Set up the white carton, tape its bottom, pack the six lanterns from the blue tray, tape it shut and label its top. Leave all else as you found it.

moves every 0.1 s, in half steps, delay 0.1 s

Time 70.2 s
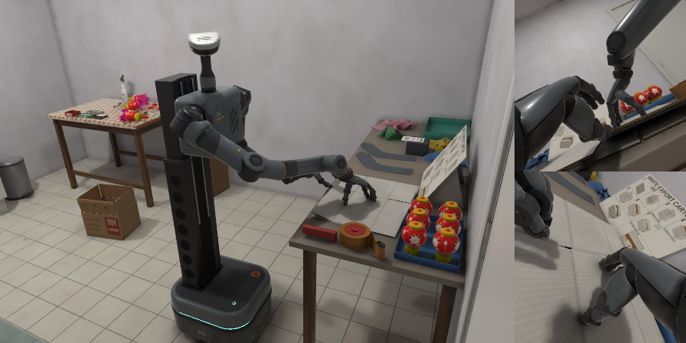C524 R597698616507600495595495531096t517491622i529605624m506605624r482607621e488640579 L575687644563541434463591521044t517484623i526423625m506423625r485423621e464670721

Ri500502499
Rm500492502
Ri500503499
Rm500493502 Lt500486498
Rt505501500
Ri500501500
Ri500499500m500493502
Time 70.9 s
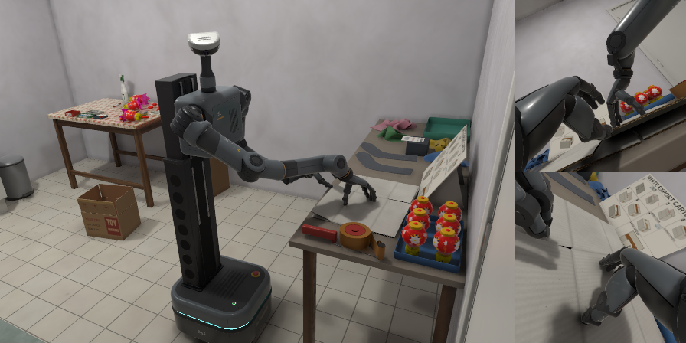C524 R597698616507600495595495531096t517491622i529607623m506606625r482607621e488640579 L575687643563541434463591521043t516483623i526423625m506423625r485423621e464670721

Rm500493502 Lt501487499
Rm500494502
hold
hold
hold
Rm500494502
Lt502488499
Rm500495502
hold
L514502488t502489499
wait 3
Rm500496502
Lt502490498
hold
L515500490495502497500
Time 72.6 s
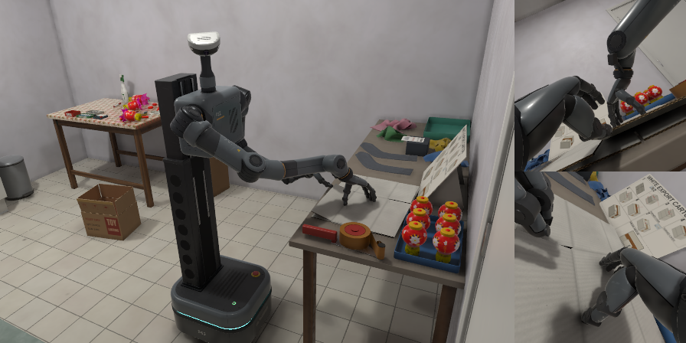C524 R597698616507600495595495531096t518492622i529606623m506606625r482607621e488640579 L575687644563541434464591521043t516483624i526423625m506423625r485423621e464670721

L513492492495504493500
Rm500497501 L513486492492506487500t502490499
L515480492488506484500t502490499
L517476492487504482500
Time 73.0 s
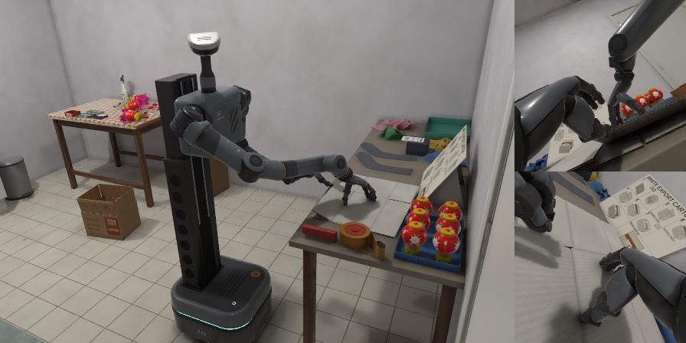C524 R597698616507600495595495531096t518492622i529606623m506606625r482607621e488640579 L576685643564535431469593519043t517483623i526423625m506423625r485423621e466670722

L521474489487502480500
L524478485487500482500
Rm500498501 L526482484490500485500
L526486484493500491500t500495500
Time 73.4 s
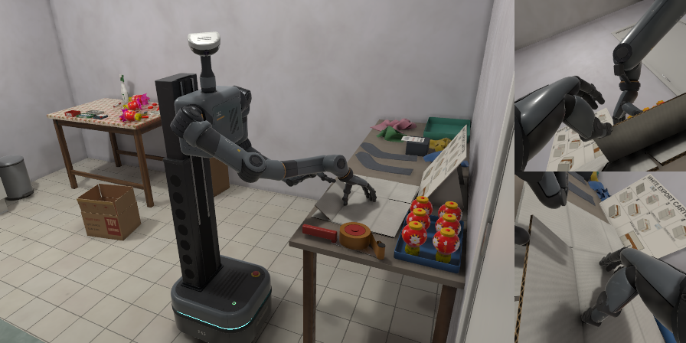C524 R597698616507600495595495531096t517492622i529606623m506606625r482607621e488640579 L578679642567520428482598511039t518479623i526423625m506423625r485423621e471671719

L524492485t500497500
L520496487t499499500
Lt499501500
Rm500499501 Lt499502501
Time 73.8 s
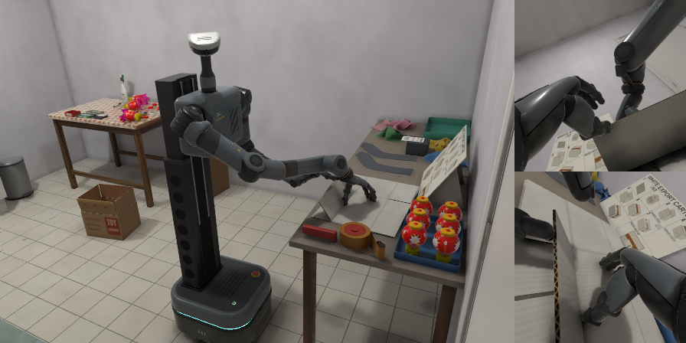C524 R597698616507600495595495532096t517492622i529606623m506606624r482607621e488640579 L581676640567517428485598509037t518477623i526423625m506423625r485423621e473672718

L512504496t499503501
Lt499504501
Lt499504500
Lt498505500
Lt498505500
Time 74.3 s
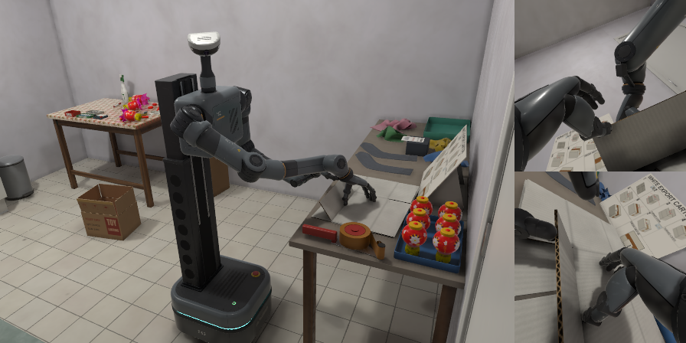C524 R597698616507600494595495531096t517492622i529606623m506606624r482607621e488640579 L581676640567517428485598509040t518480623i526423625m506423625r485423621e473672718

Lt498505500
Rt505499501m500499502
Rm500500502
Rt506499500
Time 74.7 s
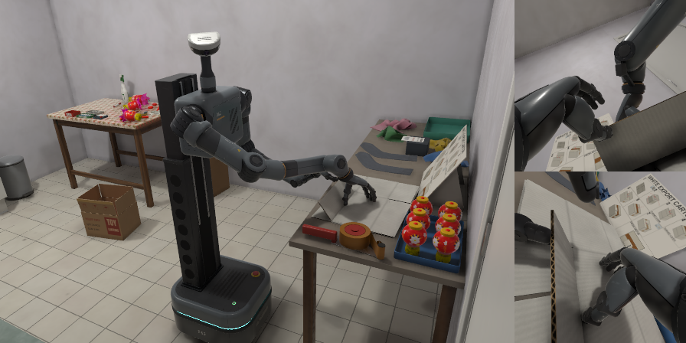C524 R597698616507600495595495531096t517493622i529606623m506606625r482607621e488640579 L581676640567517428485598509047t517487623i526423625m506423625r485423621e473672718

Lt499498500
L510508497
L510512497503500504500t499497501
Rm500501500 L512516496505500507500t500496501
L513518494508500513500
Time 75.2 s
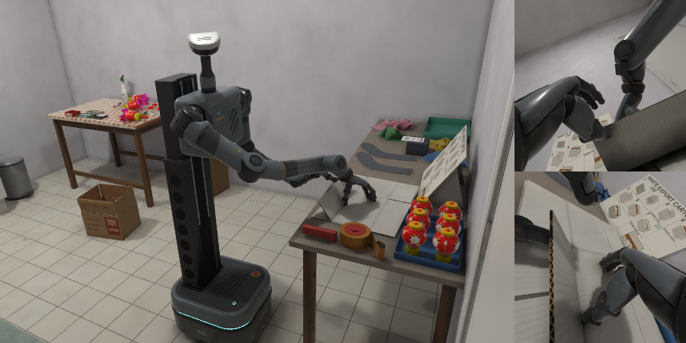C524 R597698616507600495595495532096t517492622i529606623m506606625r482607621e488640579 L581677640567519428484598510046t516486624i526423625m506423625r485423621e473672718

L517518492511502521500t500496500
L521514489516502526500
Rm500501501 L519510491515500524500t500496499
Rm500502501 L515508494513500518500
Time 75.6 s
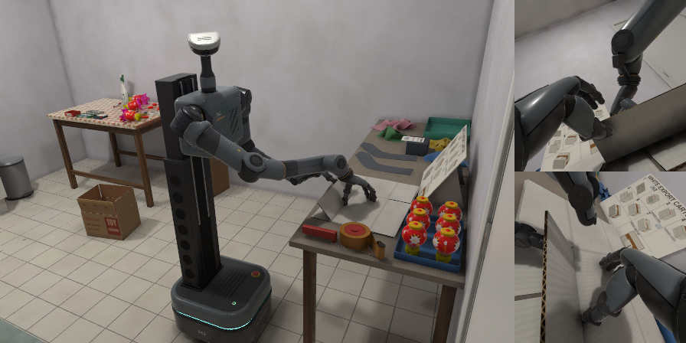C524 R597698616507600495595495532096t517492622i529606623m506606624r482607621e488640579 L583681638562535430469593519045t516485624i526423625m506423625r485423621e473671720

L511508494508500511500
L510506497
hold
Lt500496500
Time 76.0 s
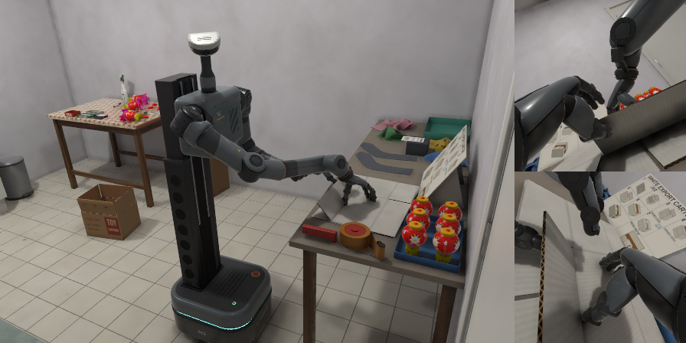C524 R597698616507600495595495532096t517492622i529606623m506606625r482607621e488640579 L584682638560542432463590524044t517484623i526423625m506423625r485423621e474671721

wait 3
Lt501496499
Rm500503500
hold
Rt503506504i499494502m500499501r500498500 Lt500498500i500502500m500502500r500503500
Rt500512503i499487502m500492501r501492500 L508504497501500504500t500499500i500505500m500505500r500505500
Rt500509501i498484501m500488500r501488500 L508504497503500506500t500500501m500505500r500505500
R496536499m500487500r501488500 L506508499506500511500i500505500m500505500r500505500
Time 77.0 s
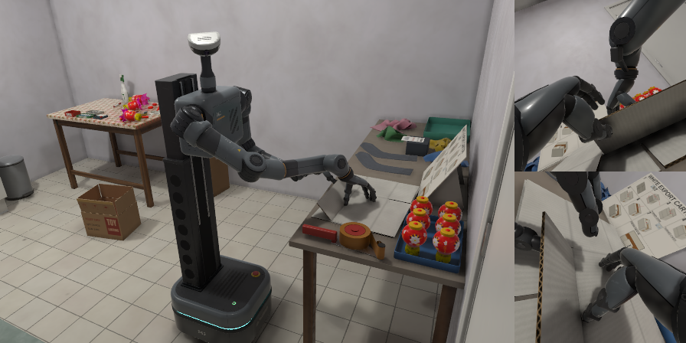C524 R597698616507600495595495531092t517495624i529601624m506606624r483601621e488640579 L584682638559544432462589524042t517485623i526426625m506426625r485426621e474671722

R494532497i499491501m500487501r501490500 L506512499510500515500t500499500i500505500m500505500r500505500
Rt501507502i499490502m500487501r500495500 L506512499512500516500t500498500i500505500m500505500r500505500
R493530495t501503501m500493501r500497500 L506512499513500518500i500505500m500505500r500505500
R497532494t502497499i499491501m500494500 L506514499513500520500i500505500m500505500r500505500
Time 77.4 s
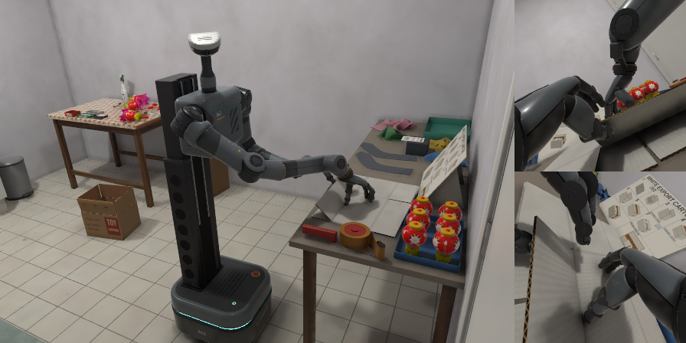C524 R597698616507600495595495531087t515493623i528598624m506596624r484590621e488640579 L584684638554555436452582530038t517487624i525432625m506433625r486432621e475669725

Ri499492501m500494501 L506514499513500520500i499505500m500505500r500505500
R495530493i499492501 L506514499513502520500i499505500m500505500r500506500
Rt502513502m500497500 L506514499513502518500i499506500m500505500r500506500
R495528491t502525503i499487501m500494500 L504512499512500516500i499506500m500505500r500506500
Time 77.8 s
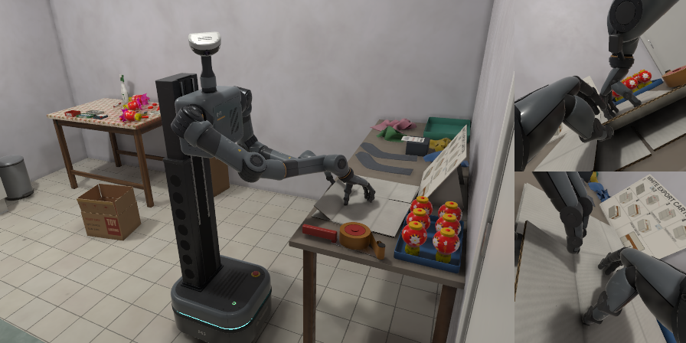C524 R597698617507600496595495531087t515491622i528596624m506594624r484589621e488640579 L585687639544568441441571538031t517486624i525438625m506439625r486439621e480667729

Rt503535502i499481501m500491500 L504510499510500515500i499506500m500505500r501506500
Rt503534501i498480501 L506506499505500509500i499506500m500505500r501506500
Rt503530499i499481500m500495499 L506504499503500506500i499506500m500506500r500505500
Rt503524498i499484500m500496500 L506504497503500504500t500492499i500502499m500501499r500505500
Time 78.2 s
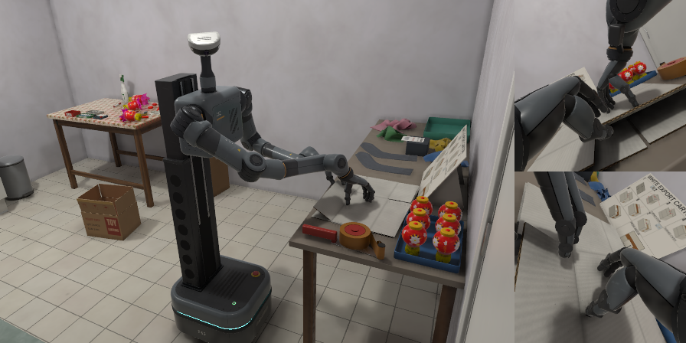C524 R597697616506600496595496531062t514508625i527587625m506585624r484589621e488640579 L584688639538574445435564542024t517486624i524445625m506445625r487446621e483666731

Rt503518498i499489500 L508502497503500504500t500484498i500505497m500501498
Rt503509499i500495500m500500501 L508502497503500504500t501475495i499509495m500503497
Rt503502499i500498500m500503500 L508502497503502504500t502472492i499511494m500505497
Rt503498500i500500499m500504500 L510500497505502507500t502478493
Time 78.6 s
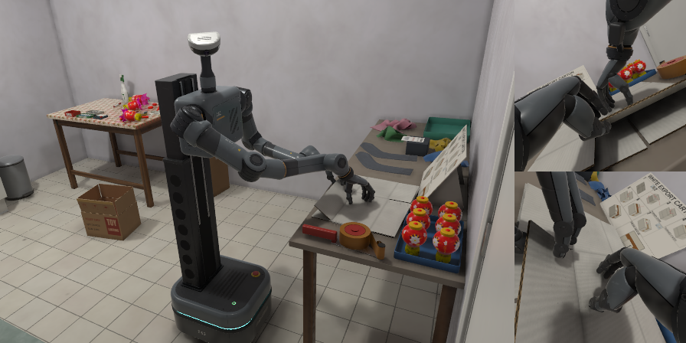C524 R597697616506600496595496531051t515516624i527584625m506583625r484589621e488640579 L584688639537576447434562543003t517471622i523454621m506449622r487450621e484665732

Rt502496500i500501500 L512498496508500511500t502481494i499510497m500506499r500502500
Rt502495500i500502500m500502500 L515496494512500516500t502481494i499512496r500505498
Rt502494500i500503500m500502500 L519494491517502524500t502480493i499513495m500506499r500506497
Rt502493500 L523494491520502530500t503477492i499513494r500505498
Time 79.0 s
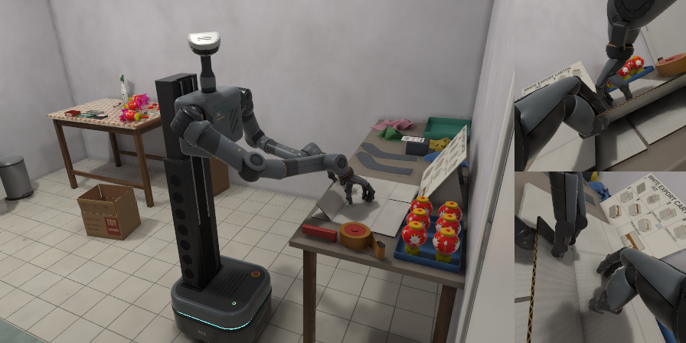C524 R597697616506600495595496532054t515514623i527584624m506587624r484589621e489640579 L585687638529583452429552547000t517470622i523455622m506453622r487452621e493661735

Rt502493501i500504501 L523494491520502532500t503476492r500502499
Rt502492501m500501500 L523496491522502531500
L523498491522502531500e586448496
L523498491522502531500e581450489
